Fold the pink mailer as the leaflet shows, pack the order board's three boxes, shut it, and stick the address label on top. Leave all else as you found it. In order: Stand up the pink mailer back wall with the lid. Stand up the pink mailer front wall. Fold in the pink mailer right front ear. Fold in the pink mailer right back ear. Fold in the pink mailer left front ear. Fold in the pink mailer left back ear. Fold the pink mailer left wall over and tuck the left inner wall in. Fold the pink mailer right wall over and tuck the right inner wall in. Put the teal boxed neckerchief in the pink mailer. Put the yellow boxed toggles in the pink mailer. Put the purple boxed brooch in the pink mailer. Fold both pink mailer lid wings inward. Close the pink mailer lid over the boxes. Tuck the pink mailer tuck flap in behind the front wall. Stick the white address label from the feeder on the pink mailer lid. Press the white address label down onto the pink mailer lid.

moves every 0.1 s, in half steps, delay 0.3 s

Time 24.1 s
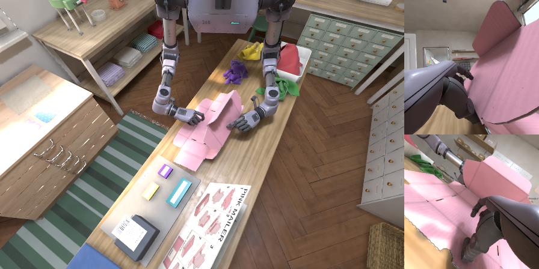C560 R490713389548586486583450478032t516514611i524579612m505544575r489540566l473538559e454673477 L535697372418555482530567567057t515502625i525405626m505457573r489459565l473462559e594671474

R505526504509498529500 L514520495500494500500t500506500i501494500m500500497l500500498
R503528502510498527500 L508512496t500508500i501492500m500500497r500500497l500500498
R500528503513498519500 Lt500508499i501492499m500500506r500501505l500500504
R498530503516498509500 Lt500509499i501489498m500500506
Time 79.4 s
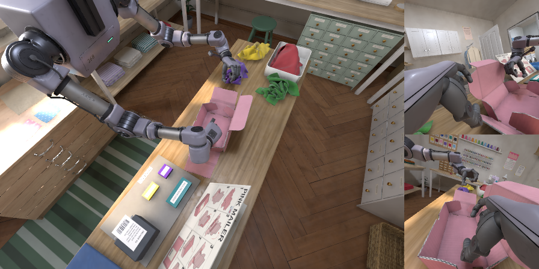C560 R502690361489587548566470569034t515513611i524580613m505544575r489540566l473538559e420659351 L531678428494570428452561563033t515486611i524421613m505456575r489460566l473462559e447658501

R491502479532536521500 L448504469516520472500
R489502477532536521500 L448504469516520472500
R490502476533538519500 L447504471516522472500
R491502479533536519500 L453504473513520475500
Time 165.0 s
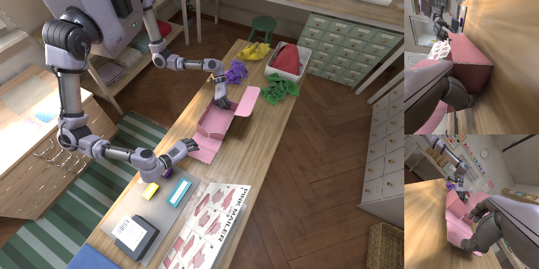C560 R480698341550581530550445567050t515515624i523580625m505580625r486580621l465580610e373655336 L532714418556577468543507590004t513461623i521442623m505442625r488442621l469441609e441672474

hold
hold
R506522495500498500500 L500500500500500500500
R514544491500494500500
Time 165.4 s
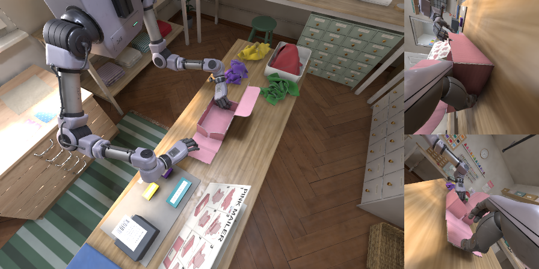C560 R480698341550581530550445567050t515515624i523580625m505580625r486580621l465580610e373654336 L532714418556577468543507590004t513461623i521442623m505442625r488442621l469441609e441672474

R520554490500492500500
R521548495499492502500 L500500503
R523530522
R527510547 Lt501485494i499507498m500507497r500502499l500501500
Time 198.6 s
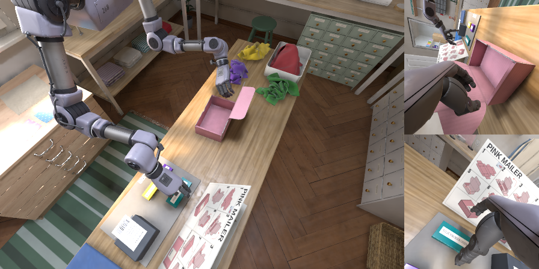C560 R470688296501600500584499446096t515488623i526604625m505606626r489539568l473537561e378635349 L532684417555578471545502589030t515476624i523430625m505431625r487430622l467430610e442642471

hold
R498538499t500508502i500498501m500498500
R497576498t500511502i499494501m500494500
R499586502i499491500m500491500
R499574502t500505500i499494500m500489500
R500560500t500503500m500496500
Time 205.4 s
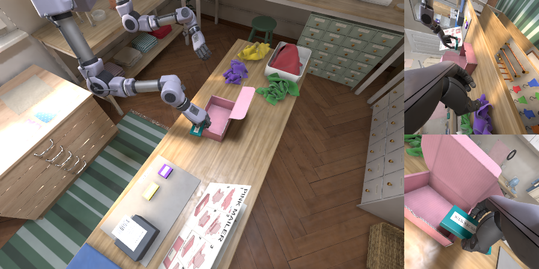C560 R495687373501600500595499467050t515515624i524580625m505580625r488542556l472540551e392642397 L503684492561578490514502599030t515476624i523430625m505431625r487430622l467430610e401642514

R554508562500510500500
R549530548
R542556533
R524578515
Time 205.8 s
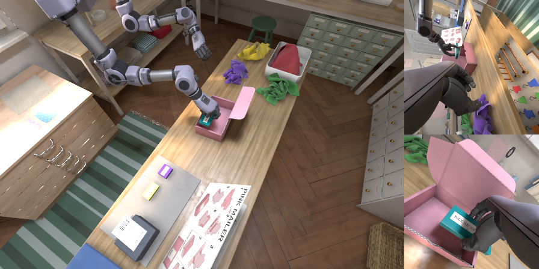C560 R508688389500600500591500459050t516516625i523580626m505580625r488543556l472540551e408641416 L503684492561578490514501599030t515476624i523430625m505431625r487430622l467430610e401642514

R506586505
R498580499
R500562497
R500546497
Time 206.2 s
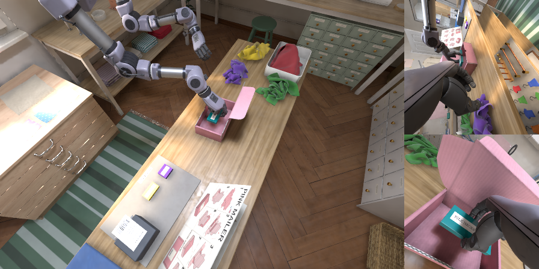C560 R516698395500600500591500458050t516516625i523580626m505580625r488543556l472540551e415639420 L504684492561578490514501599030t515476624i523430625m505431625r487430622l467430610e401642514

R498526499
R497514500
hold
hold
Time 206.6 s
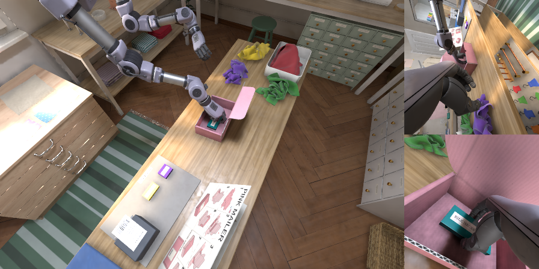C560 R516712395500600500591500458050t516516625i523580626m505580625r488543556l472540551e419637419 L503684492561578490514502599030t515476624i523430625m505431625r487430622l467430610e401642514

hold
Rt500511498i500495499m500494498
Rt500504500i500498500m500498500
Rt500499500i500501500m500501500
hold
Ri500501500m500501500
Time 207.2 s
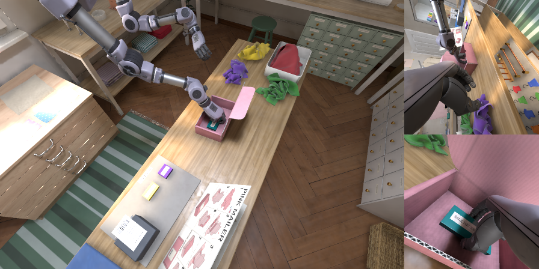C560 R515714395500600500591500458050t516515625i523580626m505580625r488543556l472540551e419636419 L503684492561578490514502599030t515476624i523430625m505431625r487430622l467430610e401642514

Rt500499500i500501500m500501500
Rt500497500i500503500m500503500
Rt500493500i501505500m500506500r500499503l500499502
Rt500495500m500504500r500498506l501498505
Ri500501500m500501500r500497507l501498506
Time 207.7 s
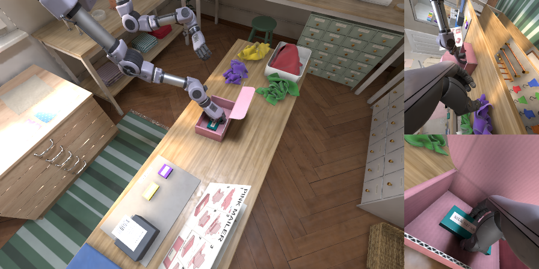C560 R515714395500600500591500458054t516513625i524582626m505582625r488543556l472540551e419636419 L503684492561578490514502599030t515476624i523430625m505431625r487430622l467430610e401642514

Rr500498506l500498505
Rr500499504l500499503
Rl500500502
hold
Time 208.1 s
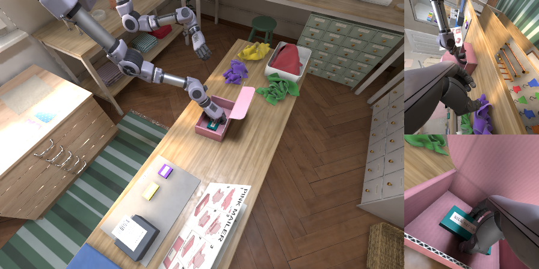C560 R515714395500600500591500458064t516508625i524587626m505586625r489541561l473538555e419636419 L503684492561578490514502599030t515476624i523430625m505431625r487430622l467430610e401642514

R501496498r500500501l500500501
R501476498500502500500
R500452500
R499434502
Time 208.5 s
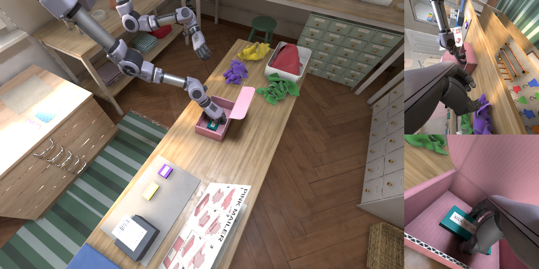C560 R515714395500600500591500458063t515507625i524586626m505586625r489540565l473538559e419636419 L503684492561578490514502599030t515476624i523430625m505431625r487430622l467430610e401642514

R500430500
R500454500
hold
hold
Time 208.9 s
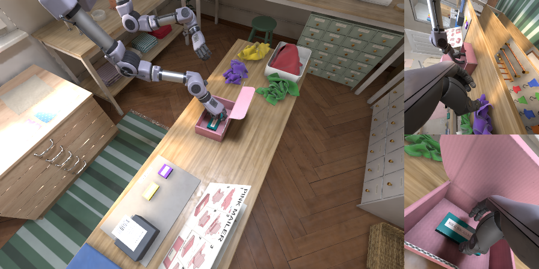C560 R515703395500600500590500457063t515507625i524586626m505586625r489540566l473538559e416638420 L503684492561579490514502599030t515476624i523430625m505431625r487430622l467430610e401642514

hold
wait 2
R501500498
hold
hold
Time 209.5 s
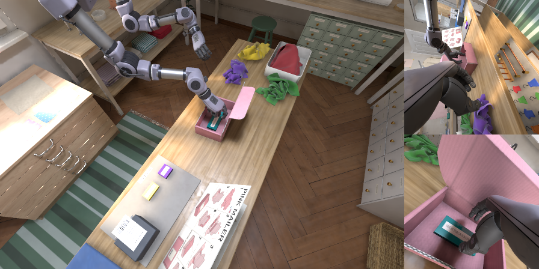C560 R515699395500600500590500457063t515507625i524586626m505586625r489540566l473538559e414639420 L503684492561578490514502599030t515476624i523430625m505431625r487430622l467430610e401642514

hold
R475460490t500498500i500502500m500503500
R449428478
R433442453i500502500m500502500
R430476434
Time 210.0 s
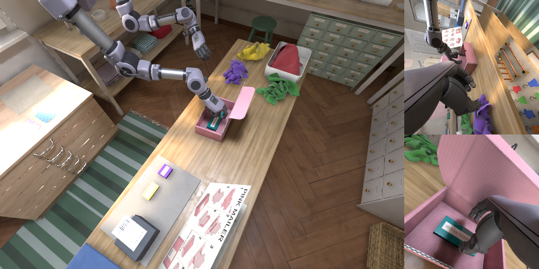C560 R516699395500600500590500457063t515507625i524586626m505586625r489540566l473538559e415639420 L503684492561578490514502599030t515476624i523430625m505431625r487430622l467430610e401642514

R431492422
R429492418
R429492421
R434494424
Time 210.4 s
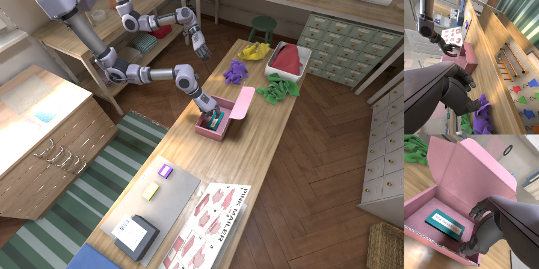C560 R503688386500600500590500457067t515506625i524588626m505588625r489540566l473538559e401643413 L503684492561579490514502599030t515476624i523430625m505431625r487430622l467430610e401642514

R438498422500502500500
R442502420500504500500
R443504419500504500500
R443504419500504500500
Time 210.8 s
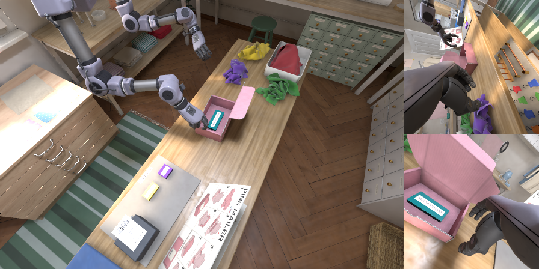C560 R486687366500600500590500457067t515506625i524588626m505588625r489540566l473538559e382640389 L503684492561579490514502599030t515476624i523430625m505431625r487430622l467430610e401642514

R443504419500504500500
R441504418500504500500
R442504420500504500500
R442504420500506500500
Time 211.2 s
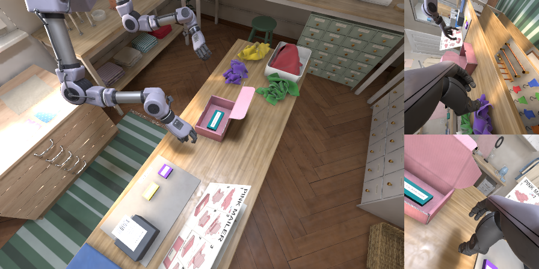C560 R474687349500600500589500454067t515506625i524588626m505588625r489540566l473538559e370630371 L503684492561579490514502599030t515476624i523430625m505431625r487430622l467430610e401642514

R443504419500506500500
R443504419500504500500
R441504418500504500500
R443504422500504500500
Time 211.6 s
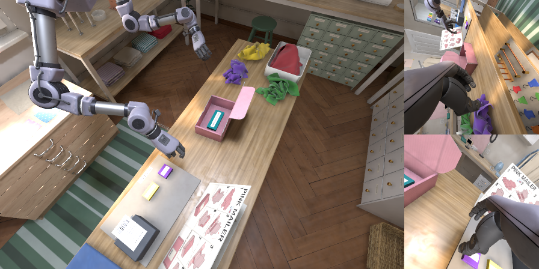C560 R463688334500600500588500452067t515506625i524588626m505588625r489540566l473538559e363619359 L503684492561579490514502599030t515476624i523430625m505431625r487430622l467430610e401642514

R442506420500504500500
R441506418500506500500
R443504419499506502500
R448502425
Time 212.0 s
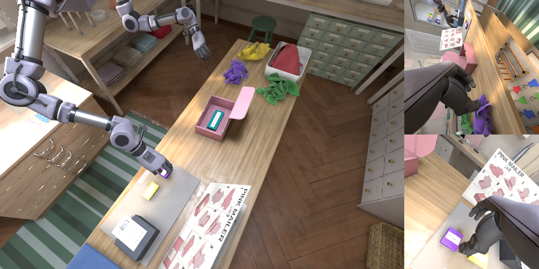C560 R450689316500600500586500449067t515506625i524588626m505588625r489540566l473538559e359603349 L503684492561579490514502599030t515476624i523430625m505431625r487430622l467430610e401642514

R467502454498502499500
R487502483
hold
hold
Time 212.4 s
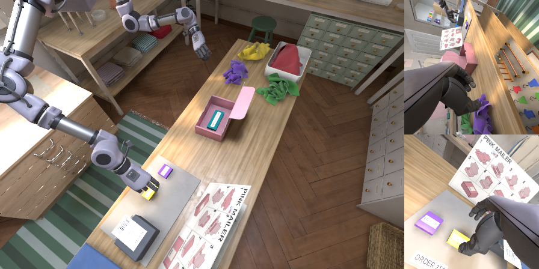C560 R438690299500600500584500446067t515506625i524588626m505588625r489540566l473538559e359595344 L503684492561578490514502599030t515476624i523430625m505431625r487430622l467430610e401642514

hold
hold
hold
R499500502
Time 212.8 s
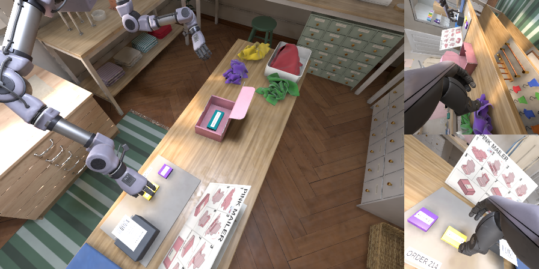C560 R436690297501600500584499446067t515506625i524588626m505588625r489540566l473538559e358595344 L503684492561578490514502599030t515476624i523430625m505431625r487430622l467430610e401642514

hold
hold
hold
R500542497
R500584497
